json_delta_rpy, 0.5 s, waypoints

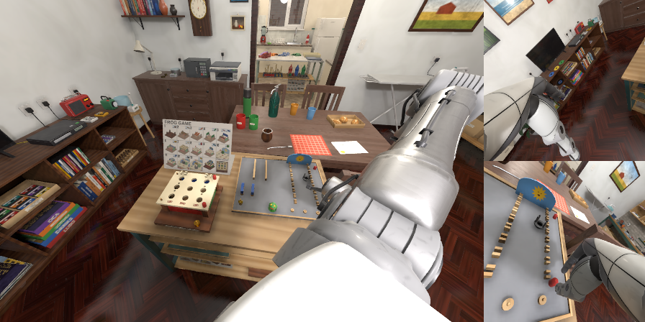R 174 -642 61, -8 -2 -100, 20 -98 0, 12, tips 15 30 134, 17 71 136, 7 47 80, -11 43 71. L 353 418 492, -1 0 -100, -97 -26 1, 104, tips 9 10 133, 25 -112 135, 6 -113 135, -11 -113 131. Base. Head -42 42. Camera 113 -56 719, 55 -50 -67, -67 -74 0

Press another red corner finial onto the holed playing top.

{"right": {"position": {"x": -0.4, "y": -0.4, "z": -27.1}, "thumb": {"thumb_x": 0.1, "thumb_y": -0.2, "thumb_z": 0.0}, "index": {"index_x": -0.2, "index_y": 0.2, "index_z": 0.0}, "middle": {"middle_x": -0.1, "middle_y": 0.0, "middle_z": 0.5}, "ring": {"ring_x": 0.0, "ring_y": -0.5, "ring_z": 0.2}}, "left": {"position": {"x": 0.0, "y": -0.2, "z": 0.0}, "rotation": {"roll": -0.1, "pitch": 0.0, "yaw": 0.0}}}
